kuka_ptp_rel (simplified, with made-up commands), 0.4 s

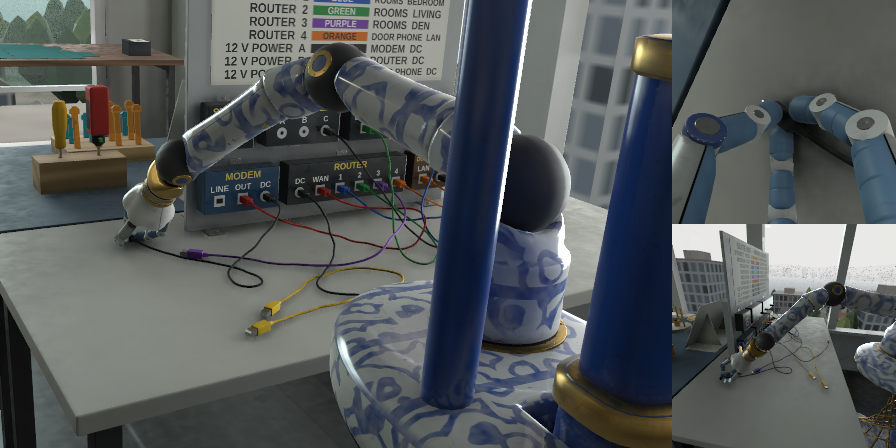R joints -9 73 30 62 85 -22 77, 774 283 817, 68 17 -71, -69 -19 -70, 10, tips 0 -10 147, 13 5 147, -13 5 146. Torso joints 539. Base. Camera -587 553 1315, 84 -43 -32, -43 -90 7

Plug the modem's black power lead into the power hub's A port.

PTP_REL {A1 1.32, A2 -4.82, A3 1.53, A4 4.10, A5 2.52, A6 -1.53, A7 -1.94}
GRIP(0.0)
SET_thumb({thumb_x 0.0, thumb_y 5.7, thumb_z -3.1})
SET_index({index_x -7.7, index_y -4.3, index_z -4.5})
SET_middle({middle_x 6.9, middle_y -4.4, middle_z -4.5})
